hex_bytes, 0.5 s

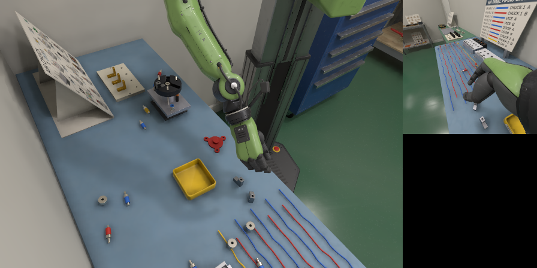R 206 581 405, 60 80 -4, -11 4 -99, 12, tips 15 28 124, 15 66 126, 7 43 74, -10 40 66. Base. Camera 758, 4 76 65, 100 -6 0

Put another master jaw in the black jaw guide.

68D8D97BC53B6FF9C4D6F8037E27FB80180E800800800800800800800800800800
